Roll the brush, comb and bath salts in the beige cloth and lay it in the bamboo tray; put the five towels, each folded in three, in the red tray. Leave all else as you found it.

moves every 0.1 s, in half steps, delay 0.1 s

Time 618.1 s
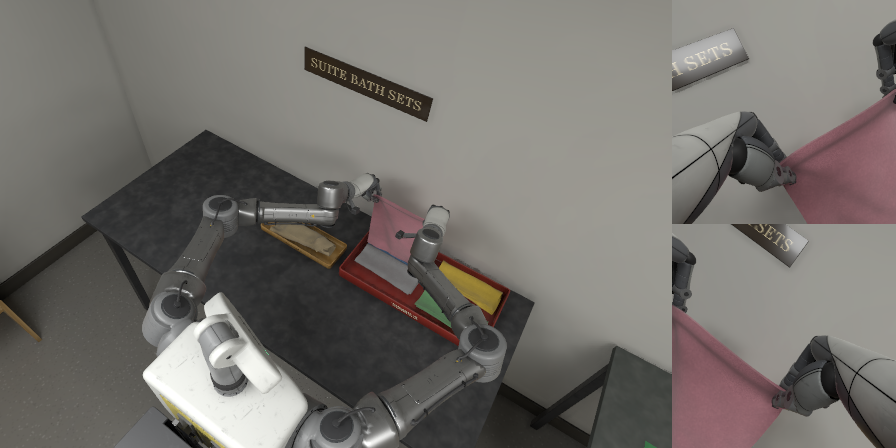C550 R589776485522586545537450578000t517542636i518556636m507549568r489547560e590738355 L545780516548585523443550435000t517458636i518443636m507452568r489453560e421754463

R496508496t503527489 L497508497t504472489
R497510494t503527489 L496510496t504472489
R496512493t503527489 L496512493t504472489
R494510492t503527489e497506506 L494510492t504472489
R490510485t503527489e501502499 L490510485t504472489
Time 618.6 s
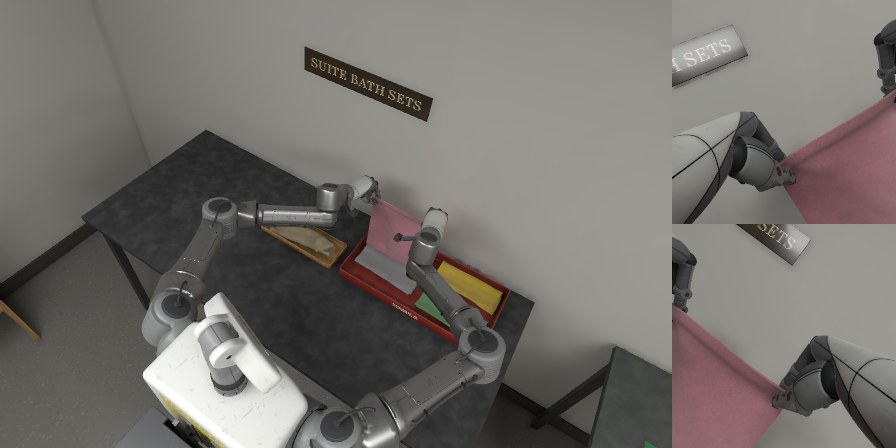C550 R588779484522586545537450578000t517542636i518556636m507549568r489547560e590740354 L545783515548585523443550435000t517458636i518443636m507452568r489453560e420756463

R488510478t503527489 L485510478t504472489
R484512473t503527489 L482514475t504472489
R482510475t503527489 L484508476t504472489e489506497
R484518476t503527489 L484516476t504472489
R487518479t503527489 L485518478t504472489
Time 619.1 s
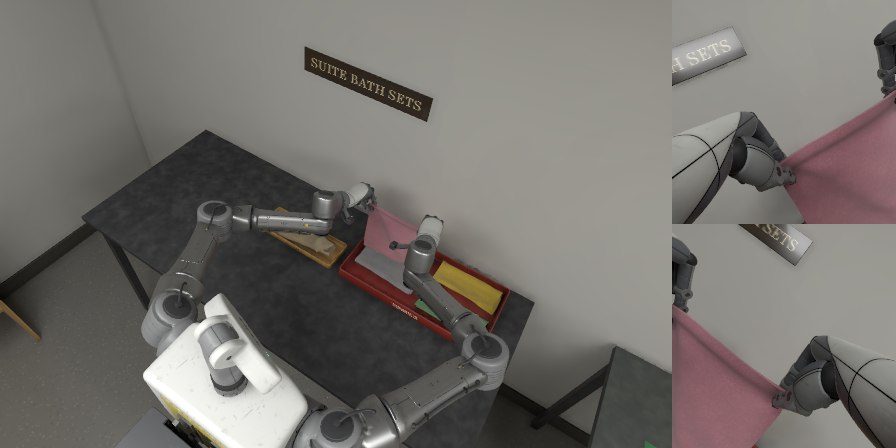C550 R584782478522586546537449578000t517542636i518556636m507549568r489547560e592741351 L541787510548585523443550435000t517458636i518443636m507452568r489453560e415760462

R487524479t503527489 L485524478t504472489
R487522479t503527489 L487522479t504472489
R487522479t503527489 L487524479t504472489
R485522478t503527489 L487522479t504472489
R485522478t503527489 L485522478t504472489
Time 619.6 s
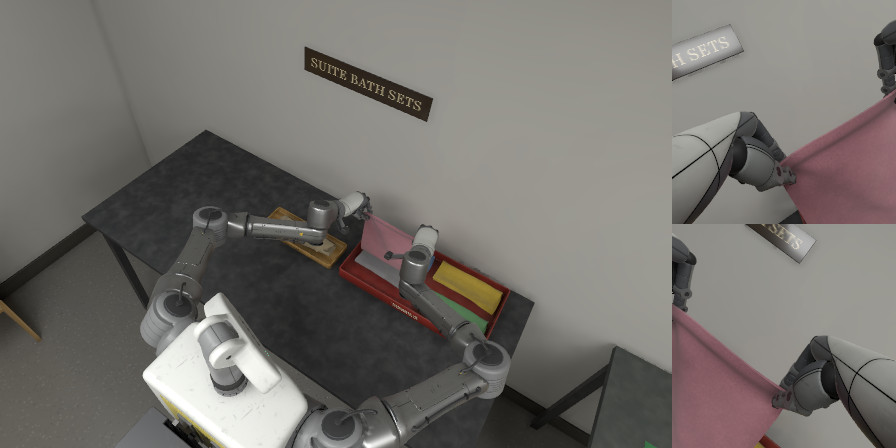C550 R582788474522586545537450578000t517542636i518556636m507549568r489547560e593745348 L538793505548585523443550435000t517458636i518443636m507452568r489453560e412764461

R485524478t503527489 L485522478t504472489
R487524479t503527489 L487524479t504472489
R485522481t503527489 L487524479t504472489
R487522482t503527489 L487522482t504472489
R488518483t503527489e500510497 L487520482t504472489e493512496
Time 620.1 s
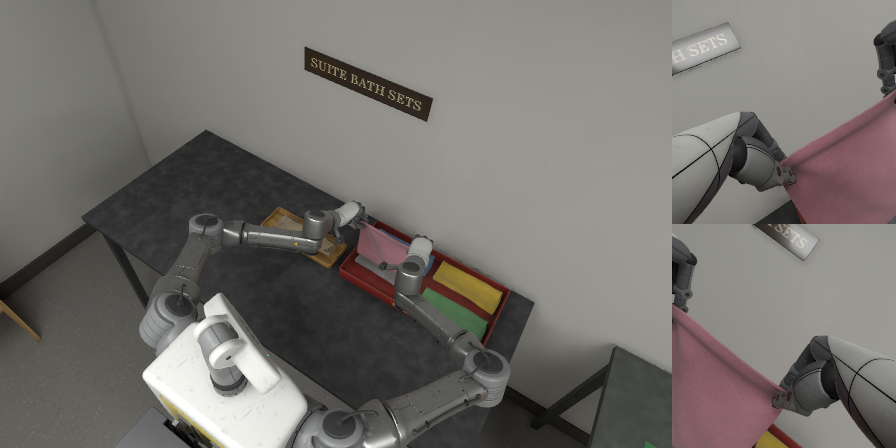C550 R578795469522586545537450578000t517542636i518556636m507549568r489547560e594750345 L535799500548585523443550435000t517458636i518443636m507452568r489453560e408770459

R488518483t503527489 L488516483t504472489
R490514485t503527489 L491514486t504472489
R491514486t503527489 L491512489t504472489
R494510489t503527489 L491512489t504472489
R496510490t503527489 L493510490t504472489
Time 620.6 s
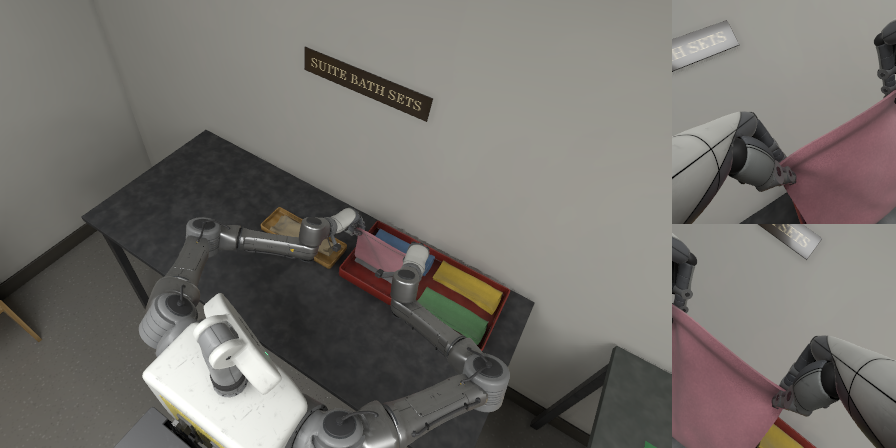C550 R576800465522586545537450578000t517542636i518556636m507549568r489547560e595753343 L532804496548585523443550435000t517458636i518443636m507452568r489453560e405774458

R496506493t503527489 L496506493t504472489
R496504493t503527489 L496504493t504472489
R496504493t503527489 L497504494t504472489
Rt503527489 Lt504472489
Rt503527489 Lt504472489
